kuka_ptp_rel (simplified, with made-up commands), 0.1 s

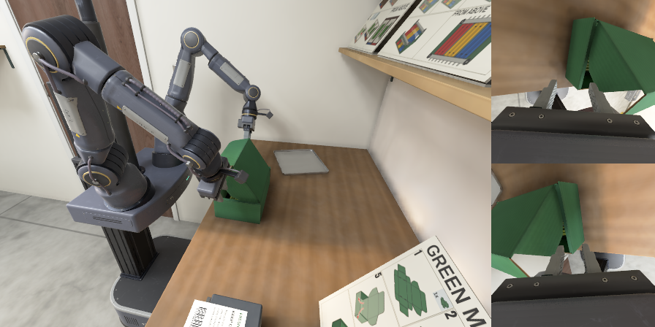R joints -15 18 -22 111 18 54 -12, 409 -163 969, 1 47 -88, -10 -88 -47, 30. L joints -8 19 -18 109 17 56 -16, 413 183 963, -1 -47 -88, 6 -88 47, 55. Torso joints 500. Base. Camera 593 -679 1381, -18 85 -50, 98 21 0

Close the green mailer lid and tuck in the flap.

R: PTP_REL {A1 -0.90, A2 -1.17, A3 0.20, A4 0.69, A5 -1.85, A6 -0.55, A7 -0.88}
R: GRIP(68.4)
L: PTP_REL {A1 -1.06, A2 -1.03, A3 -0.49, A4 0.20, A5 -1.97, A6 -0.73, A7 1.01}
L: GRIP(30.1)
